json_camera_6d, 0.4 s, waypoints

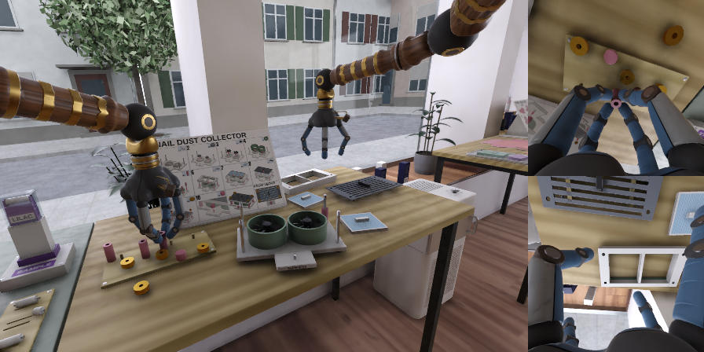R 255 -103 1057, 6 95 31, -97 -2 22, 111, tips 0 -65 179, 146 0 158, 0 66 179, -146 0 158. L -266 147 647, 6 95 31, 0 31 -95, 21, tips 0 20 179, 21 0 179, 0 -21 179, -20 0 179. Base. Camera 378, -6 -95 -31
{"right": {"position": [0.255, -0.103, 1.057], "rotation": [-0.219, 0.313, -0.924, -0.974, -0.016, 0.225], "gripper": 0.111, "thumb": [0.000, -0.065, 0.179], "index": [0.146, 0.000, 0.158], "middle": [0.000, 0.066, 0.179], "ring": [-0.146, 0.000, 0.158]}, "left": {"position": [-0.266, 0.147, 0.647], "rotation": [0.998, -0.053, -0.022, -0.005, 0.314, -0.949], "gripper": 0.021, "thumb": [0.000, 0.020, 0.179], "index": [0.021, 0.000, 0.179], "middle": [0.000, -0.021, 0.179], "ring": [-0.020, 0.000, 0.179]}, "base": [0.000, 0.000, 0.000]}

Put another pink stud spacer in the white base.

{"right": {"position": [0.255, -0.103, 1.057], "rotation": [-0.219, 0.313, -0.924, -0.974, -0.016, 0.225], "gripper": 0.112, "thumb": [0.000, -0.065, 0.179], "index": [0.146, 0.000, 0.157], "middle": [0.000, 0.066, 0.179], "ring": [-0.146, 0.000, 0.158]}, "left": {"position": [-0.266, 0.146, 0.647], "rotation": [0.998, -0.052, -0.022, -0.004, 0.315, -0.949], "gripper": 0.001, "thumb": [0.000, 0.017, 0.179], "index": [0.018, 0.000, 0.179], "middle": [0.000, -0.017, 0.178], "ring": [-0.016, 0.000, 0.179]}, "base": [0.000, 0.000, 0.000]}
